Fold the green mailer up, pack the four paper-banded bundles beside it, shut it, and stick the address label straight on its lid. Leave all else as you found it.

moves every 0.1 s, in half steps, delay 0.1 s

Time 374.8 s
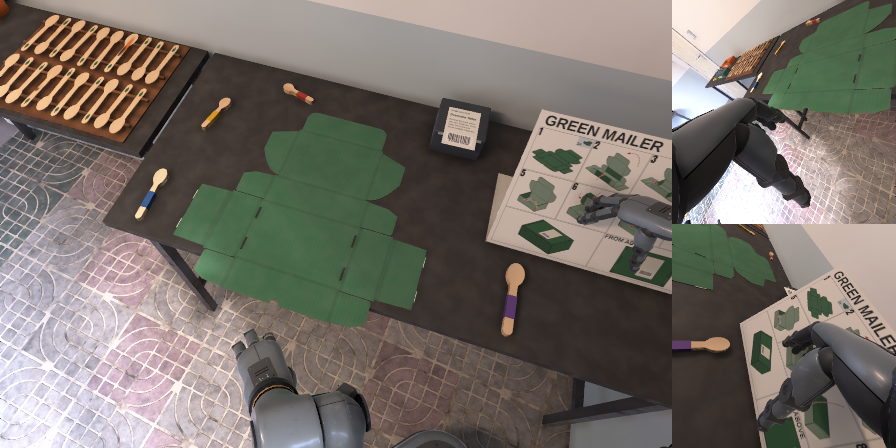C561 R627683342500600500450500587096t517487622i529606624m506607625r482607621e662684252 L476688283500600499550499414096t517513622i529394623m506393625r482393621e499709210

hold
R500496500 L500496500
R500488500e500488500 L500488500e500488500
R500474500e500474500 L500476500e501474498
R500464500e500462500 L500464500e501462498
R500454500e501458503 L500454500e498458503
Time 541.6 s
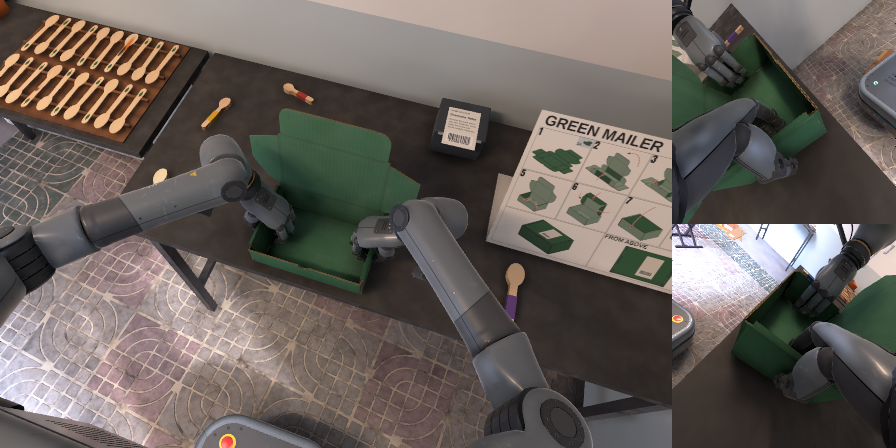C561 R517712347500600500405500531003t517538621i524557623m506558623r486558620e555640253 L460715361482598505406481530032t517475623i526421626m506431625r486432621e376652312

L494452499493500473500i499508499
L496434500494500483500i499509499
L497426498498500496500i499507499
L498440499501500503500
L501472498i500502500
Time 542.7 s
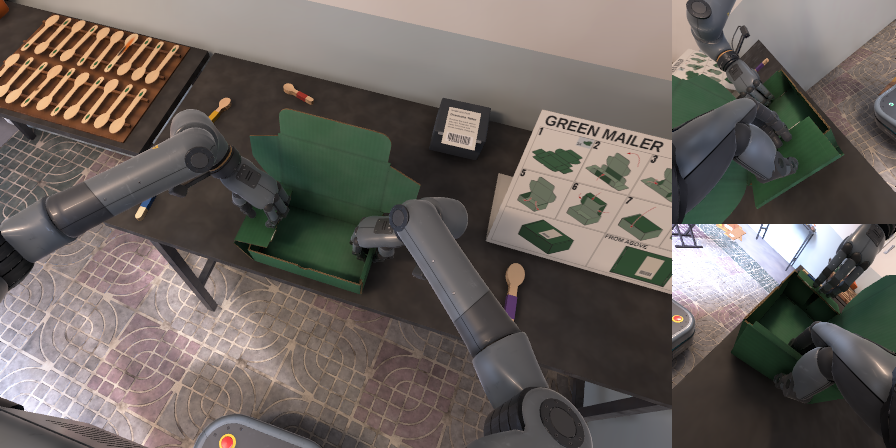C561 R517712347500600500405500531003t517538621i524557623m506558623r486558620e555640253 L460697361497600501405497531026t517474623i525432625m506432624r486432621e369650311

Rt504525488i499483492r500495498 L500504500
hold
L500502500
hold
L498496499500498500500
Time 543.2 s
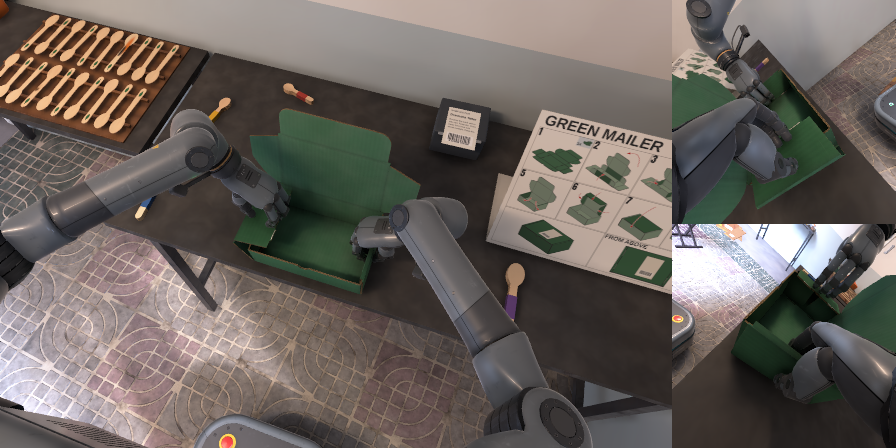C561 R516712347500600500405500531003t517537621i524557623m506557623r486558620e555640253 L460697361497600501405497531026t517475623i525432625m506432624r486432621e370650311

L496466495500492496500
L496440491502484492500e497484510
L509454480505476491500
L524484470508468491500
L533500466509466492500
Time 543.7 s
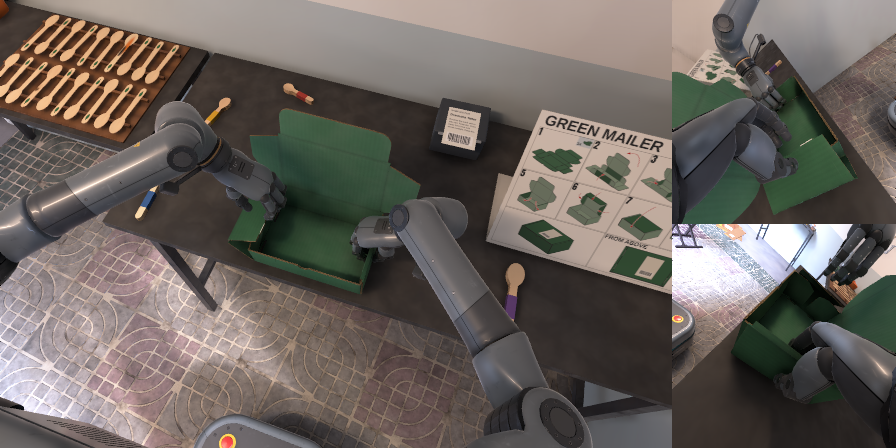C561 R516712347500600500405500531003t517537621i524557623m506557623r486558620e555640253 L460688359501600503402501520026t517475623i525432625m506432624r486432621e364648310

L534500464509466492500
L534498464509466492500
Rt504525489r500494497 L534500464511464493500
L533500466512464491500
L534500464512466491500
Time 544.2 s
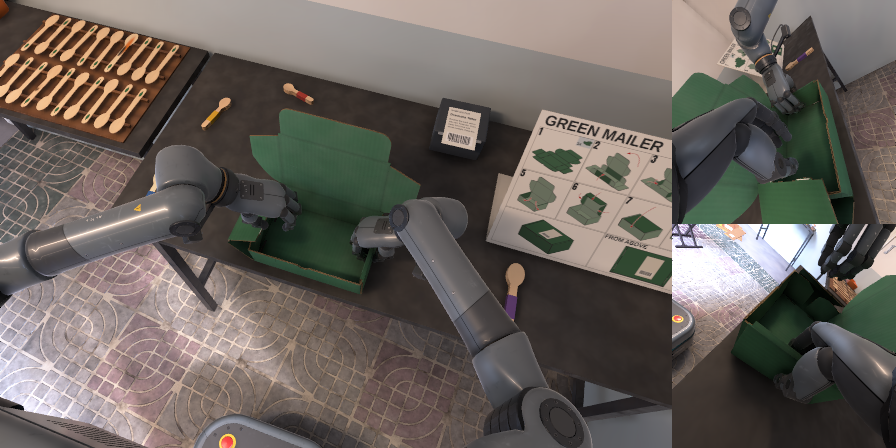C561 R516712347500600500405500530003t517537621i524557623m506557623r486557619e555640253 L470687351506599513401508487027t517475623i525432625m506432624r486432621e362656302

L544504463515466495500
L554510462517466498500
L562514460518468501500
L565516459520468502500
L565514459520468502500
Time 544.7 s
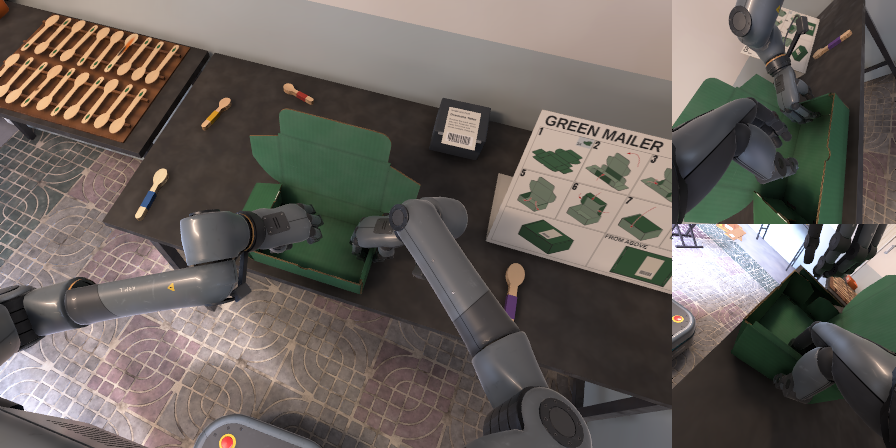C561 R516712347500600500405500530003t517537621i524557623m506557622r486557619e555640253 L483688341504596528410516459027t517475623i525432625m506432624r486432621e374669294

L565514459519468504500
L567516460519468504500
L566518462520470502500
L560530472515480502500
L550540485508490502500
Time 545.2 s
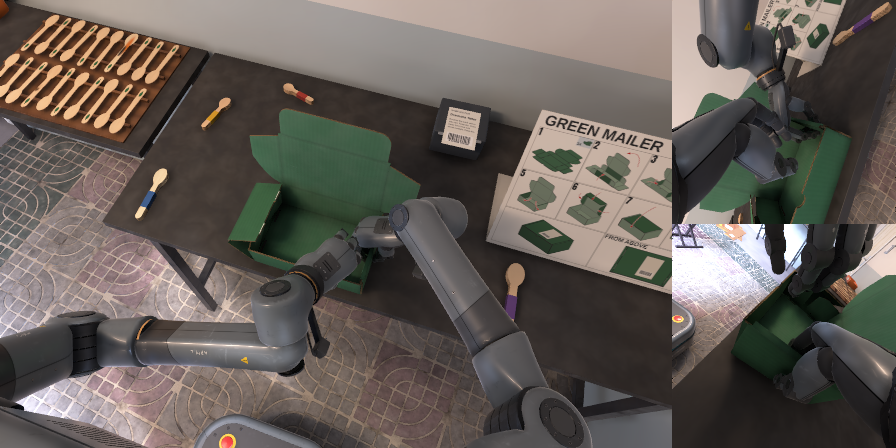C561 R516712347500600500405500530003t517537621i524557623m506557622r486557619e555640253 L500691331491589544426524437027t517475623i525432625m506432624r486432621e398676287

L528530495
L508512498
hold
hold
R499510495499500497500e476502537 L500514500
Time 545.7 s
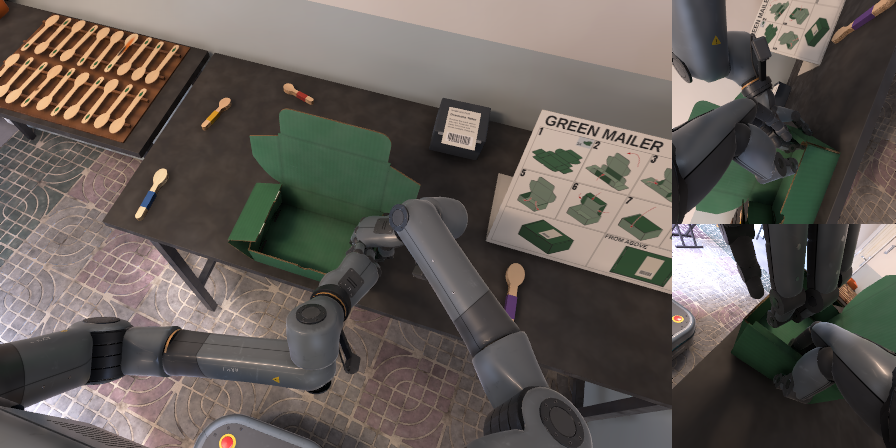C561 R516712347500600500405500530003t517537621i524557623m506557622r486557619e555640253 L507696329489588547429526435027t517475623i525432625m506432624r486432621e405676285

R499510495497500494500 L503524502
R499510495496502491500 L502524501
R499510495498502492500 L500518500
R499510495498500492500 L498520499500502500500
R499512495496500491500t504525489i499484493 L497526501i500501500
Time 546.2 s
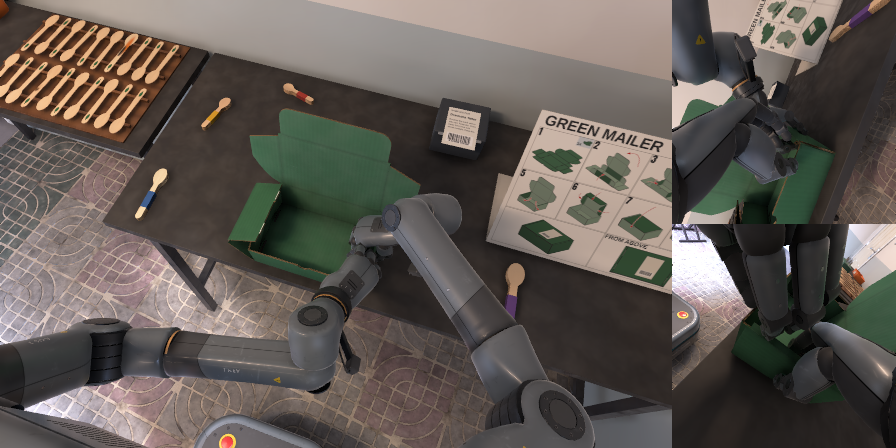C561 R516712347506600498405506530003t517537622i524557623m506557622r486557619e555638255 L507699329489588547429526435027t517475623i526431625m506432624r486432621e405676285

R498512496496500491500 L496530502
R499510495498500492500 L496534502t500499500i500503500
Li500504500
R500512496498502499500 L494530506i499506499
Lt500498500i499507499
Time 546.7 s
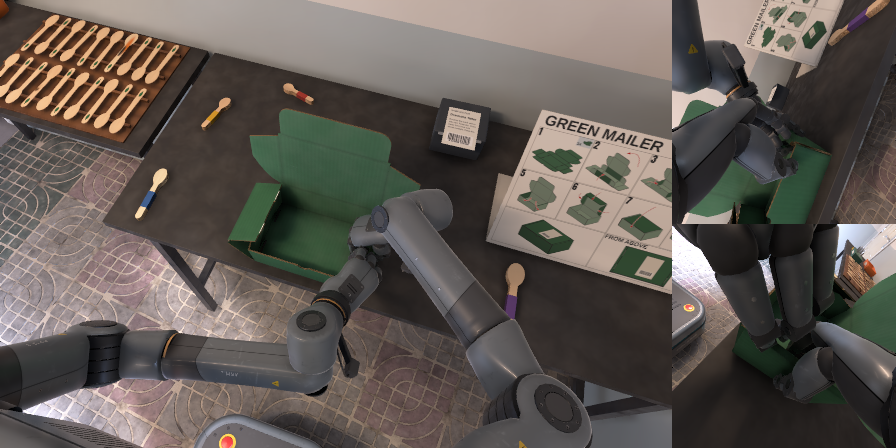C561 R516712347513599497406514530003t517537622i524556623m506557622r487557619e555637257 L508700329492587549428529436029t517476624i526428625m506432624r486432621e404676284

Li499508499
Li499509499
Li499510499
L492528507
L489528507t501497500i499511499
L485528510i499512499
L481528510i499513498
R500510496498500499500 L479530513
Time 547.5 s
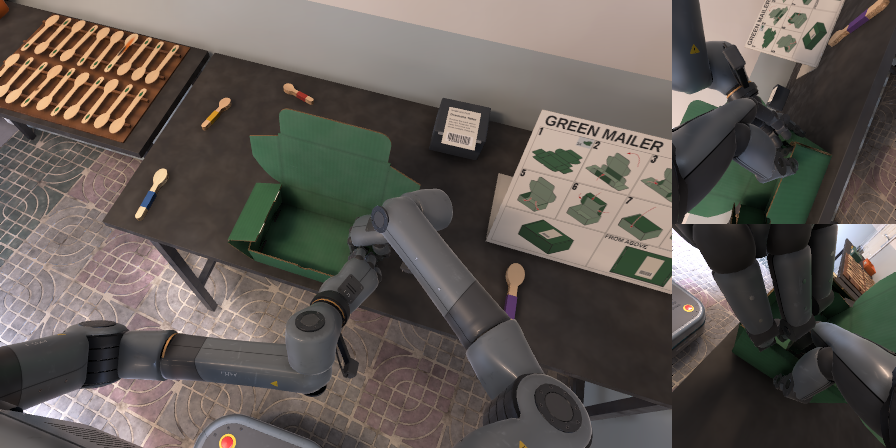C561 R516712347513599496406514531003t517537622i524556623m506557622r487557619e555637257 L508700328493587549428529437029t517475624i526428626m506432624r486432621e404676284

Rt504528488i499482493m500489495r500495497 L476530514i499515497
L476530514i499515496
Li499516496
R506512494i498480491r500497499 Li499516496
Li499516496
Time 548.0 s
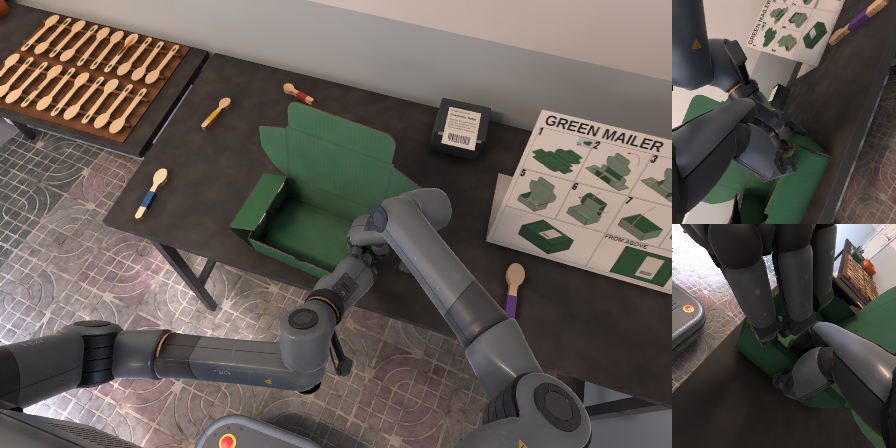C561 R515712347513599496406514530003t518538622i524558624m506557623r487555617e554637257 L506700329493587549428530437027t517474624i526429625m506432624r486432621e401677284

Lt500499499i499517495
hold
Li498518495
L484526507
L486514508t499499500i498519495
L487498506e514488520
L491484504i498518495
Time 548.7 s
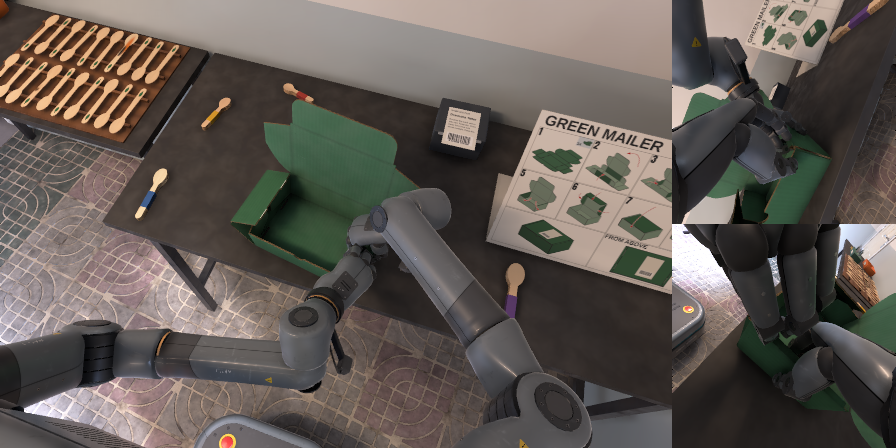C561 R515712347513599496406513530003t519538622i525558624m506556622r487554617e555637257 L505700330492587548428528437026t517475623i525433624m506432624r486432621e401677284

L495478501
R505512496501500503500 L500482500t500501501i500501500
R503512495501500505500 L501494498i501488504
R500512496501500505500t501528487i498479490 Lt501501500i501485504
R498512496503500506500 L497504501
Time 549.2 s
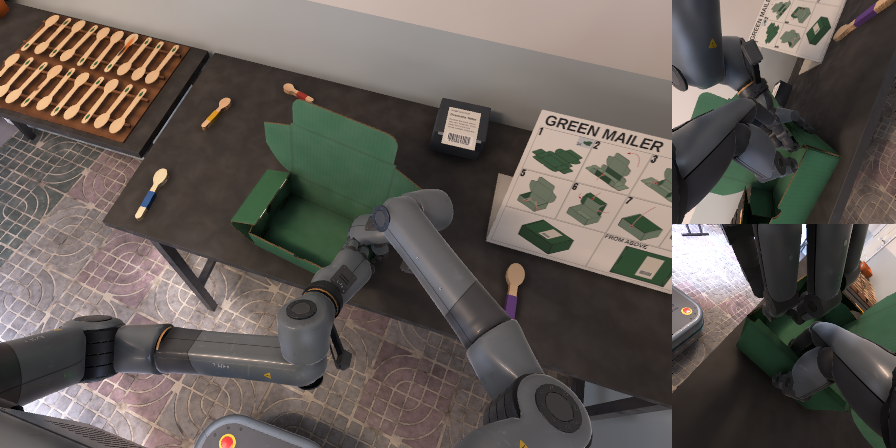C561 R515712347510599497405511531003t519537622i524558624m506556622r487553617e555637257 L504696330489588547428526435022t516475624i525440623m506432624r486432621e402676286

R495512497502500508500 L495504501i500494501
R492512498502500508500i498480491r499500500 L495504501
hold
R495512497 L497502501
R496512495500498500500 L498502499
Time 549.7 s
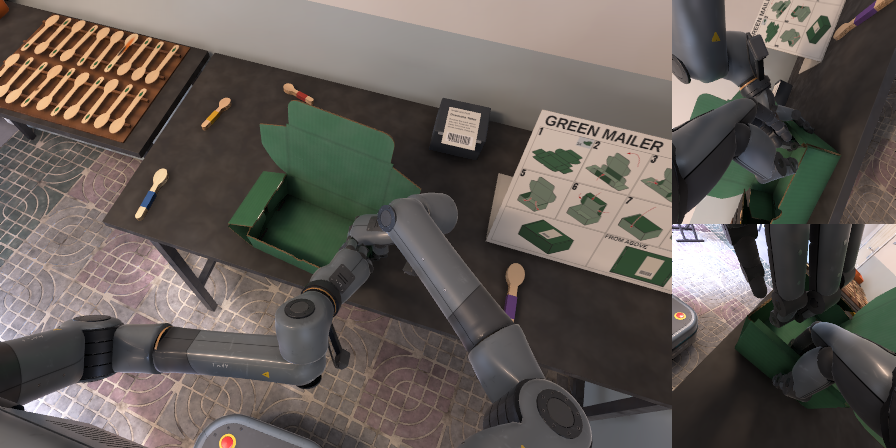C561 R514712347505600499405505531003t518537622i524557624m506556622r487554617e555639255 L503696331489588547428526435026t517475624i525432625m506432624r486432621e402676286

hold
hold
hold
L499510502500506500500
L497516505500512500500
L494518506500516500500
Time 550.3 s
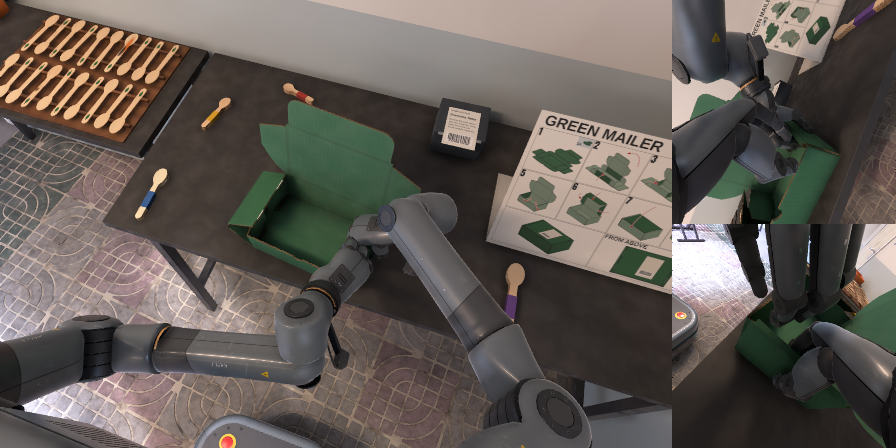C561 R514712347505600499405506531003t518537622i524557624m506556622r487554617e555639256 L503696331490588547427526437026t517475624i525432625m506432624r486432621e401676286

L494518506500516500500
L495516504
L495514501
L495518501
Rt501528487r500500501 L495522504
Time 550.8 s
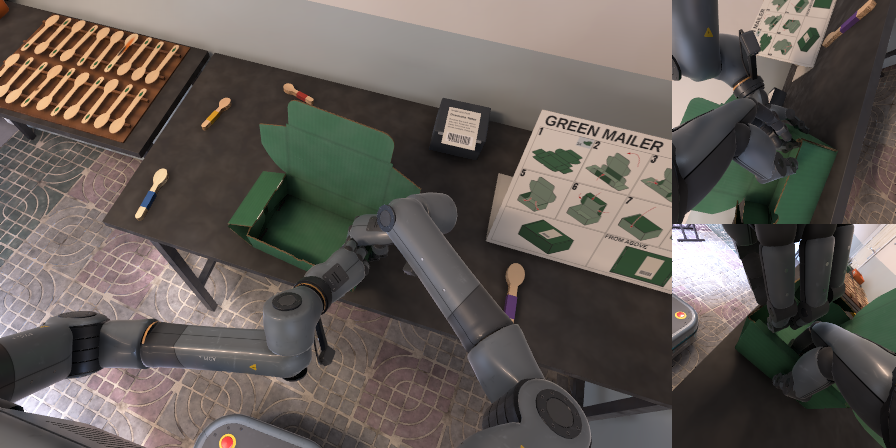C561 R514712347506600499405506531003t518537622i524557624m506556622r487554618e555639256 L502699332495588548421526444026t517474623i525432625m506432624r486432621e396676287

L493528505i500501500
L493532505
Rr500498499 L492536507
L492540507i500502500
Lt499501501
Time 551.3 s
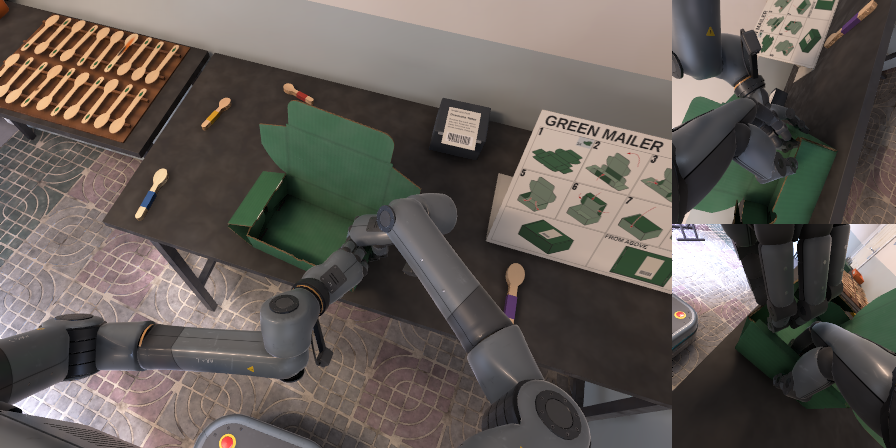C561 R514712347506600499405506531003t517537622i524557624m506556623r487555618e555639256 L502699332497587549422529445027t517474623i526430624m506432624r486432621e394676287

L493540508498500508500i500503501
hold
Li500504500
Lt500503501i500504500
Lt500503500
Rt501525489i499483493m500491495r500499500 Li500505499
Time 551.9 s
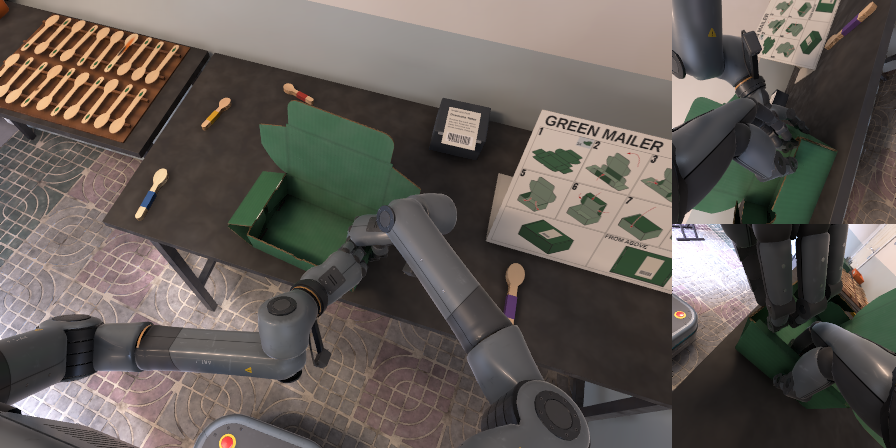C561 R514712347506600499405506531003t517537622i524557624m506556623r487554618e555639256 L502699332498587550422530446026t517473624i526431625m506432624r486432621e394676287

R495512497494500494500t500521491i499486494m500492496r500501500 Lt500503500
R494512499492500486500t500517493i499487495m500493496
R494512499491498483500t500515495m500494497r500501500
R494512499491498483500t499515495i499488496r500503502
R494512499489500482500t499514495i499489496m500495497 Li499506500
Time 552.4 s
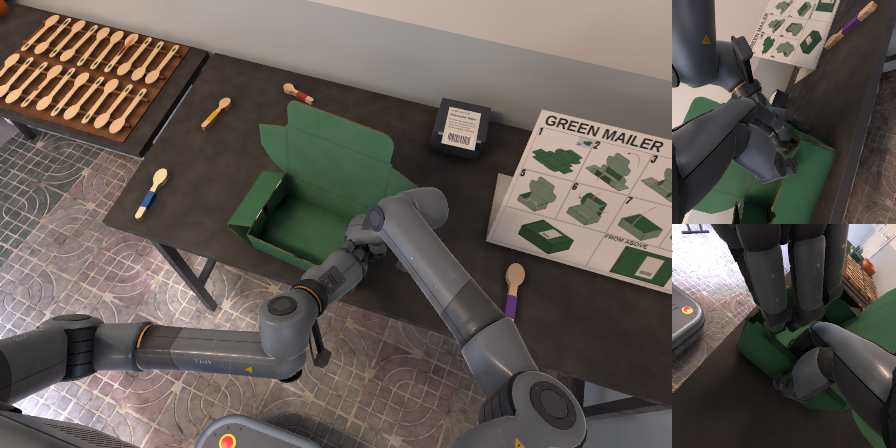C561 R514712347514599495406515531004t517536622i524557624m506556622r487555618e553637258 L502700332498587550422530446028t517476624i526431624m506432624r486432621e394676287

R497512498491500483500i500490496m500496498
R497510498494498490500t499514495i500491496m500497498r500499500 Lt500499500
R499510497i500492497r500499500
hold
Lt500498500
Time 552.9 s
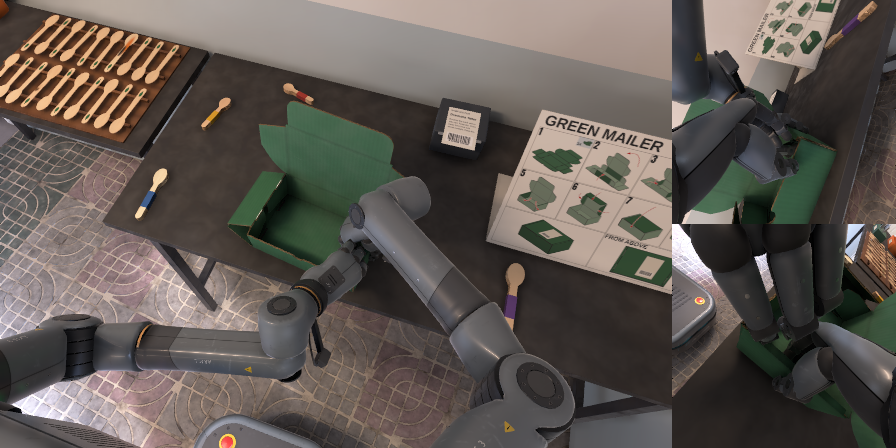C561 R514712347525596490408527530005t517534623i524556624m506555622r487557620e551636262 L502700332499587550422530446028t517476624i525431625m506432624r486432621e394676287

Rt500511497i500494498m500498499 Li499506500
R499508497t500504499i500498499m500499500
R499506497t500499500i500501500m500501500r500501500 Lt500498500
R499504497t500499500i500501500r500502500 Li499506499
R501502498499500502500t500499500i500502500m500502500r500503500 Lt500497500
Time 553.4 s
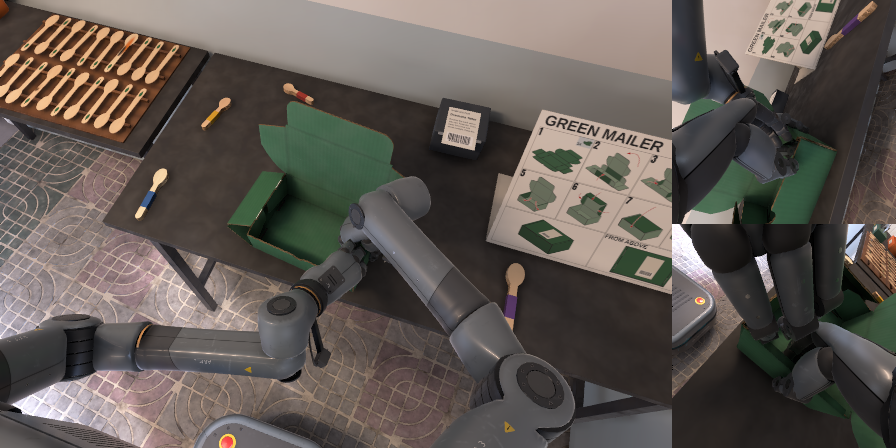C561 R513712347525596490408527529007t517533623i524558624m506555622r487557620e551636262 L502700332499587550422530446028t517476624i525432625m506432624r486432621e394676287

R507500500504506509500t500498500i500502500m500503500r500503500
R511498502510514519500t500495500i501507500m500507501r499507500 Lt500497499i499506498
R513498501514516524500t500493500i501508501m500508502r499508501 Li500502499
R512496495512514523500i501507500m500507502 Li500499500
R507496492508510514500t500498500m500505501 Lt499501500i500496501
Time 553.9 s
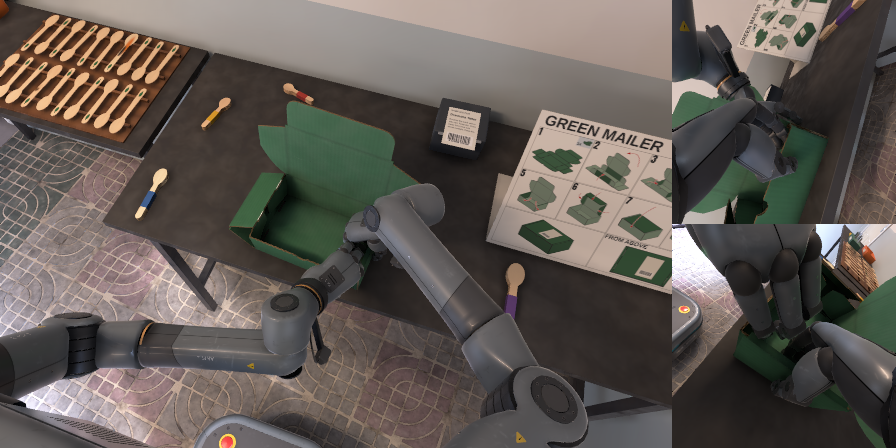C561 R515712348513599494408514538020t516527623i525564624m506562623r486565620e555638257 L501705333495588548421526444022t517473623i525438624m506432624r486432621e393676287

L498500496i500495501
Rm500502500r500501500 Lt500502500
hold
Rt501501500 Li500499500
Rm500500501
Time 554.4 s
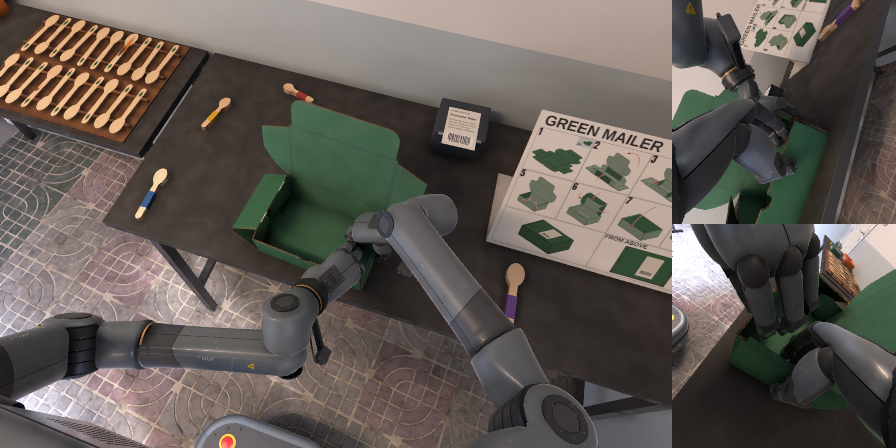C561 R515711348506600497409507542027t516524623i525568624m506568624r486568621e556638254 L501704333495588548421526444026t517474623i525433625m506432624r486432621e394676287

Rt501504499r500495500 Lt500496501i500505500m500504501r500505500
Rt501508499i500498500m500498500
Rt501510498i500496499m500497499r500498499 Lt500496500i499505500m500505500r500505500
Rt500508499m500498499r500498499 Lt500500499i499506500m500506500r500505500
Rt500505499i500498500 Lm500506500r500505500
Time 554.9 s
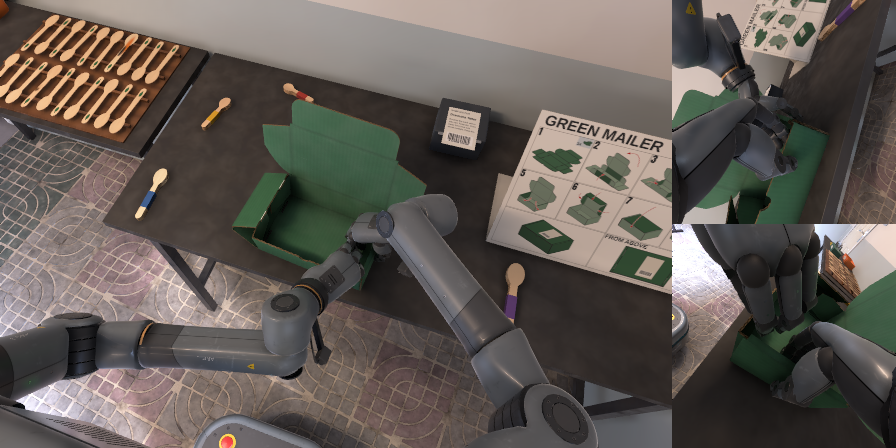C561 R515711348507600497409507542022t517529623i525567624m506567625r486566621e556638254 L501704333495588548421526444019t517472624i525437625m506436625r486437621e394676287

Rt500501500i500499500r500499500 Lt500501500i499506500m500505500r500505500
Li499506500m500506500r500505500
Rt500499500i500500501 Li499506500m500506500r500505500
Lt500501500i500505499m500506499r500505500
Lt500495499m500501499r500504500
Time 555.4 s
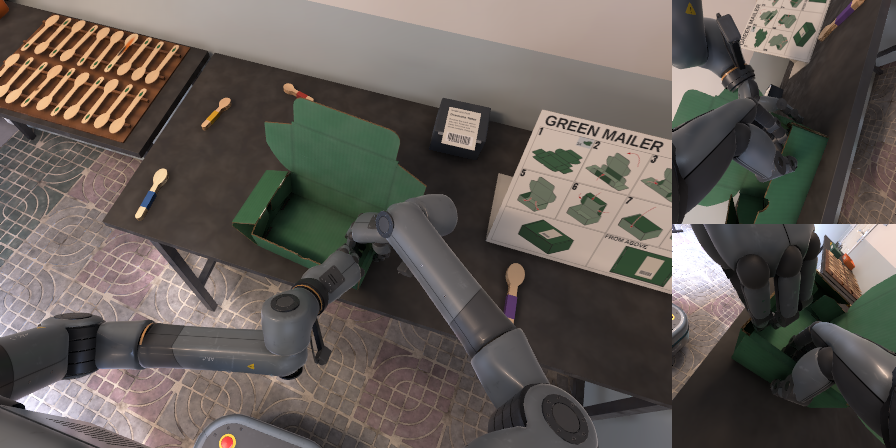C561 R515711348506600497409507542021t517529623i525567624m506567624r486565621e556638254 L501704333495587548421526444010t517472624i524446625m506445625r487444621e394676287

Ri500499499 Lt501488498i500506498m500501499r501506500
Rr500501500 Lt502482495i499509496m500502498
Rr500500501 Lt501487497i499508497
Rt500501500r500501500 Lt501487496i499510496m500502499
Rt500501500r500499500 Lt501486495i499511495
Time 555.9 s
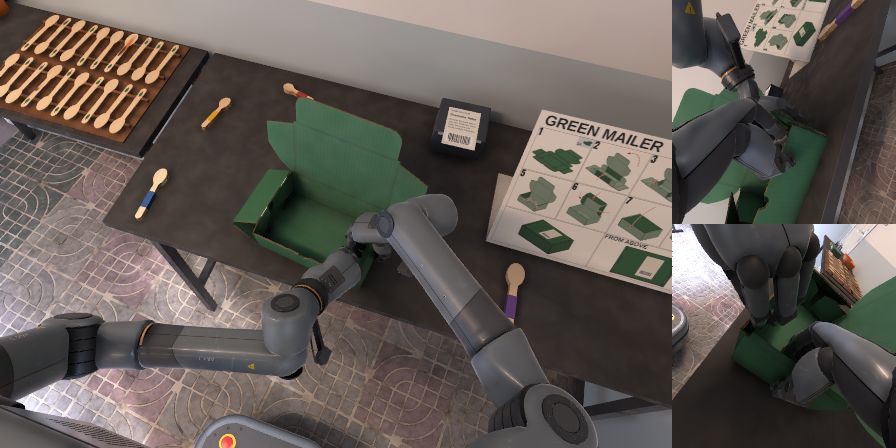C561 R515711348507600497409507542023t517527623i525567624m506567624r486566621e556638254 L501704333495588548421526444002t517467623i524448625m506449623r487452621e394676287

Ri500500501 Lt501484495i499512495m500502500
hold
Rt500501500 Lt502483495i499514495m500503500
Ri500500499 Li499515494m500502499
hold
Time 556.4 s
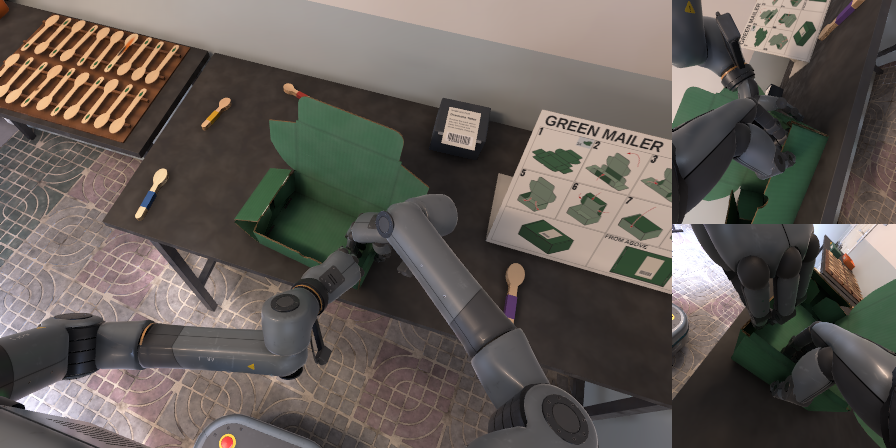C561 R515711348507600497409507542024t517526623i525567625m506567624r486565621e556638254 L501704333495588548421526444000t517466623i524447625m506452623r487452621e394676286

Lt502482494i499516494m500502499
R502500501
R509502508500496500500 L503502495
R513504517500494500500m500500501
R511504520500494500500 L499502497
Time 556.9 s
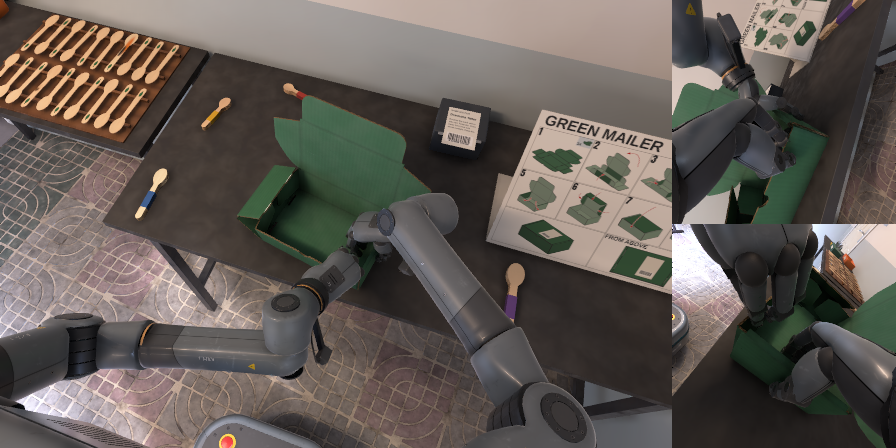C561 R516711349506600497409507541026t518525624i525567624m506567624r486565621e555638255 L501704333494588548421526444000t517467623i524449625m506453622r487452621e394676286

R509502517
R507500508503498499500
Re473498535
hold
Li499514494m500500501
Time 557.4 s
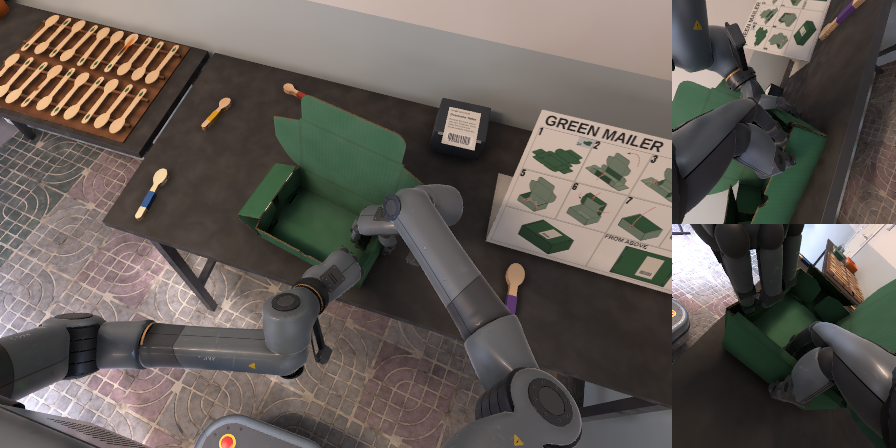C561 R518712352506600497408507538026t518525624i525568624m506567625r486565621e553638258 L501704333494588548421526444000t517467623i524449625m506453622r487452621e394676286

R501500498500502500500 Lt501488497i499509497
R502500497500506500500 Lt500498500i500501500m500500499
R503500495502510501500 Lt500501500i500499500m500500499r500499500
R506500494502512501500 Lt500502500i500499500m500498500r500498500
R506500494502512501500 L499494495i500499500m500498500r500497500
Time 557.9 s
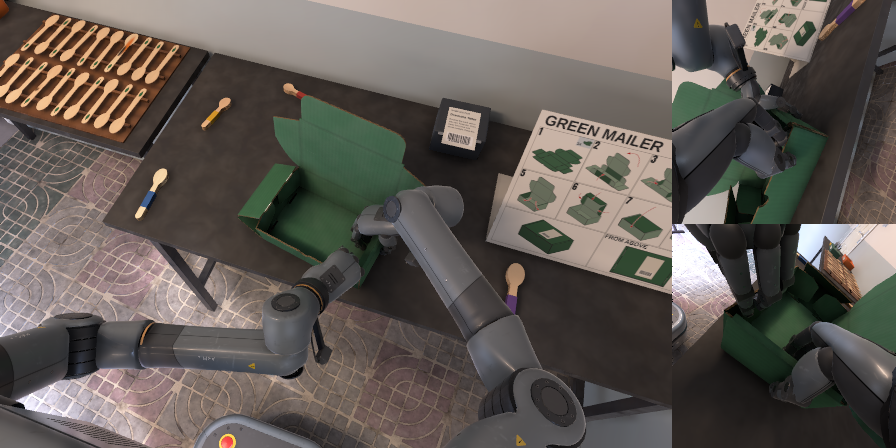C561 R518712353505600497409506541026t517525624i525568624m506567625r486565621e554638258 L501704333495588548421526444002t517468624i524447626m506453622r487452621e394676286

R503500495502512501500 L497474494t500503500i500498500m500497500r500497500
R503500495502510501500 L497462494500504500500t500506500i501489500m500489501r499489500
L499466495497510501500t500508500i502483499m500486501r499484501
L500478500495518504500t500505500i501487499m500486502r499487500e497480537
L501490505493526505500t500501500i500496499r499492500
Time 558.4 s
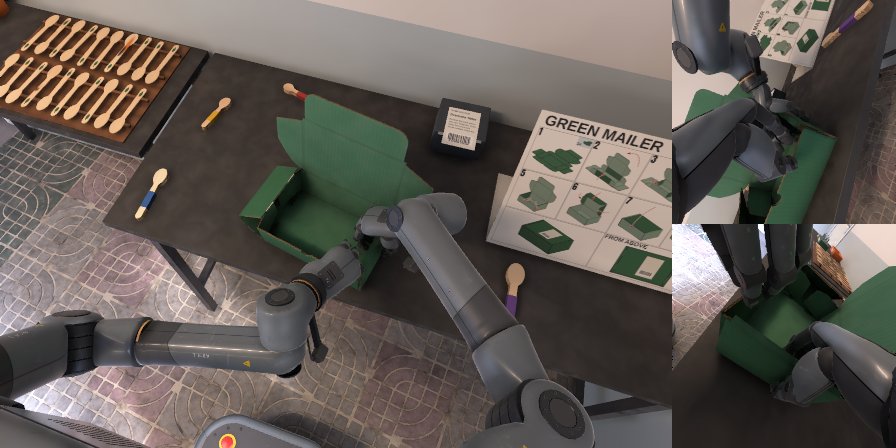C561 R519712352504600498413505549025t517525624i525567624m506567625r486566621e555638255 L501697332497588547419525447019t517474624i525436626m506442623r486440621e393675288

L503498506490532506500t500498500m500496501
L504502505490534506500i500502500
L504502505490534506500t500498500m500499500
L504500505491534504500i500501500
L504500505491534504500
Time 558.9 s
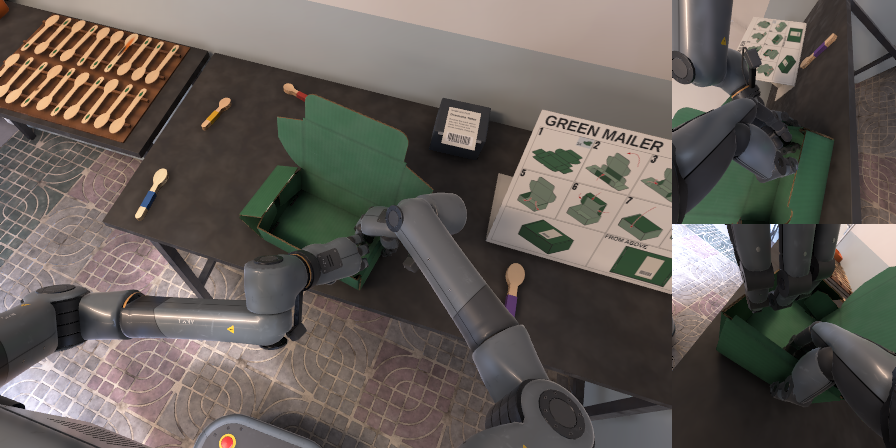C561 R519712352504600498413505549025t517525624i525567624m506567625r486566621e555638255 L502696334504592539406517470025t517474624i525432625m506433625r486433621e388670297

L504502505490534506500
L504500505490534506500
L504500505490534506500
L504502505490534506500
L504502505490534506500
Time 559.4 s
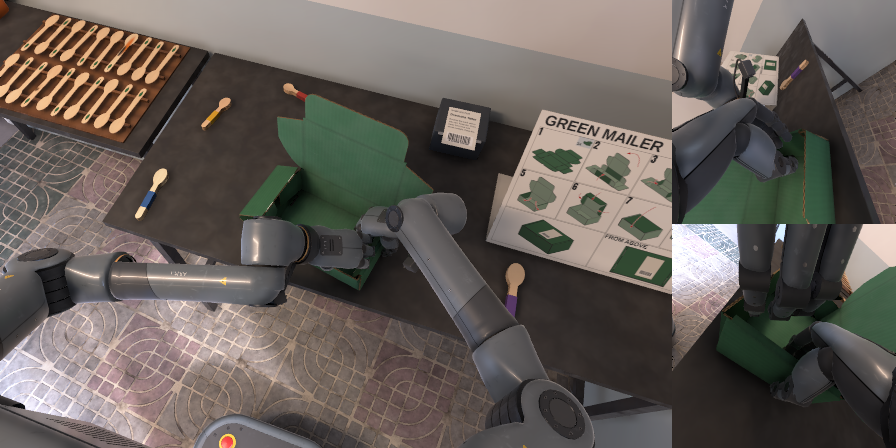C561 R519712352504600498413505549025t517525624i525567624m506567625r486566621e555638255 L504696336511596527401511503024t517473624i525433625m506433625r486432621e385657310

L501502505490534506500
L502502504490534506500
L504502505488534505500
L504502505487534506500
L505500503490534506500
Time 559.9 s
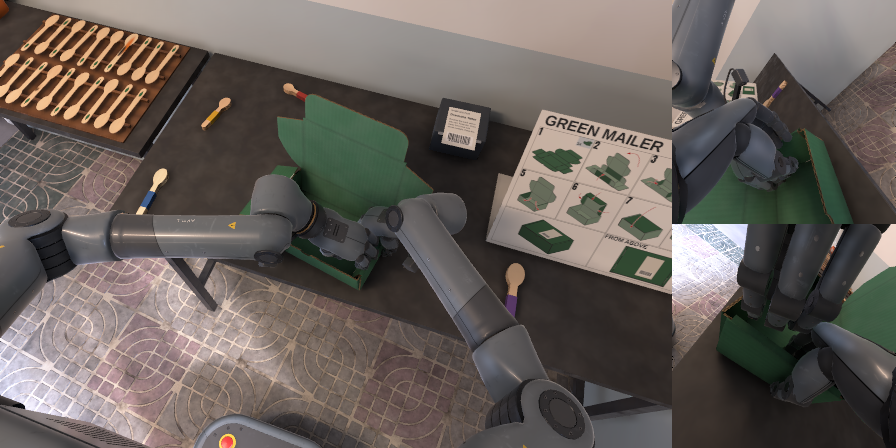C561 R519712352504600498413505549025t517525624i525567624m506567625r486566621e555638255 L505696339513598515405508531024t517473624i525433625m506433625r486432621e388647317

L505500503490534506500
L504500505490534506500
L502500504490534506500
L502498501491528504500
L501500498495516504500
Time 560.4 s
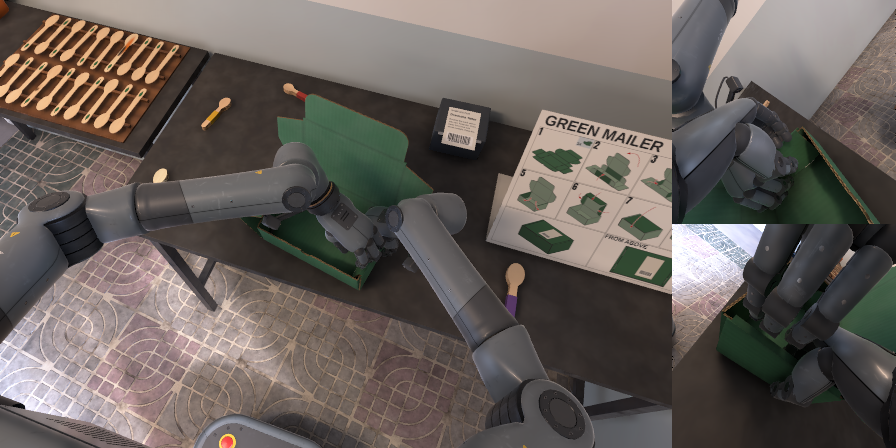C561 R519712352504600498413505549025t517525624i525567624m506567625r486566621e555638255 L506696341511599501419508559024t517473624i525433625m506433625r486432621e400641320

L499500497499504502500
hold
hold
hold
L498500496
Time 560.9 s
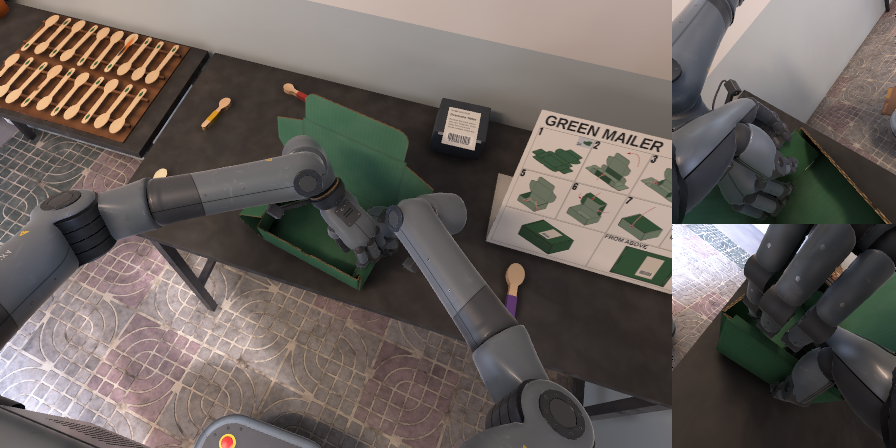C561 R519712352504600497413505549025t517525624i525567624m506567625r486566621e555638255 L507696341510599498423509564024t517473624i525433625m506433625r486432621e403640320

L499500495
hold
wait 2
R503502495t500506499i500498500m500499499
R506502494500498500500t502518495i499492498m500495498r500497499
R507504492502498501500t503530489i499484495m500491496r500495498
